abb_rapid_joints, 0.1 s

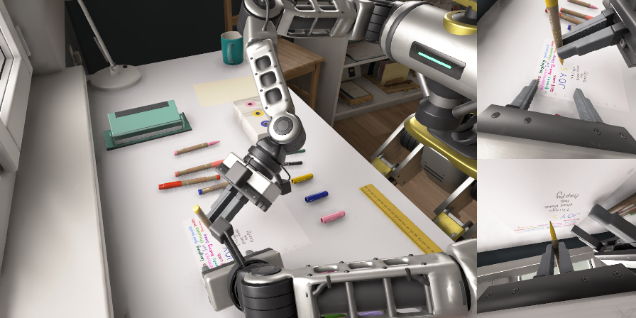R joints 99 13 -117 96 -149 55 -80, 580 26 57, 81 22 -54, -26 97 0, 11. L joints 81 28 -93 52 135 -66 99, 579 91 16, -3 -72 -69, -100 4 0, 70. Torso joints 240. Base. Camera 688 410 536, -30 -71 -64, -91 41 -3
T_ROB_R: MoveAbsJ [99.0,13.0,-116.9,95.5,-149.1,55.4,-79.9], vmax, fine, tool0;
T_ROB_R: g_MoveTo 10.5;
T_ROB_L: MoveAbsJ [81.5,27.7,-93.1,52.4,134.7,-66.5,98.6], vmax, fine, tool0;
T_ROB_L: g_MoveTo 70.0;
Set_torso [240.3];
Set_base [0.0,0.0,0.0];

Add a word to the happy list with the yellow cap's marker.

T_ROB_R: MoveAbsJ [98.6,13.0,-117.0,96.1,-149.9,56.0,-79.3], vmax, fine, tool0;
T_ROB_R: g_MoveTo 0.0;
T_ROB_L: MoveAbsJ [81.4,27.6,-93.3,52.2,134.4,-66.5,98.4], vmax, fine, tool0;
Set_base [0.1,0.0,0.0];
